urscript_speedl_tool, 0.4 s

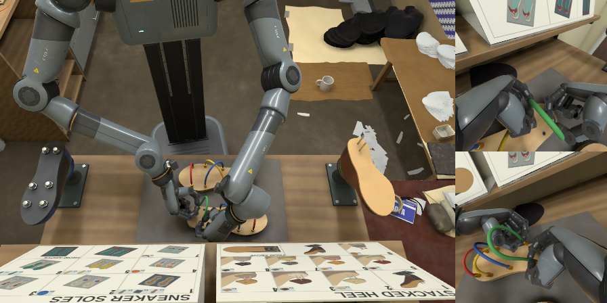R -65 932 322, 81 59 1, -25 36 -90, 0, tips 17 37 109, 24 51 110, 6 45 64, -14 43 56. L -52 928 273, -44 78 44, 38 -28 88, 0, tips 16 -37 107, 24 -51 109, 6 -44 69, -13 -41 61. Base. Camera 998, 2 87 49, 100 -3 0

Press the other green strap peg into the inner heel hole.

speedl(in_tool([0.000, 0.000, 0.000, 0.00, 0.00, 0.00]), a=5) # right
rq_move(255) # right
set_thumb([0.000, 0.000, 0.000]) # right
set_index([0.000, 0.000, 0.000]) # right
set_middle([0.000, 0.000, 0.000]) # right
set_ring([0.000, 0.000, 0.000]) # right
speedl(in_tool([-0.007, -0.004, 0.014, 0.00, 0.00, 0.00]), a=5) # left
rq_move(254) # left
set_thumb([0.000, -0.005, -0.005]) # left
set_index([-0.003, 0.005, -0.005]) # left
set_middle([0.000, 0.000, -0.002]) # left
set_ring([0.000, -0.003, -0.003]) # left
set_base([0.000, 0.000, 0.000])
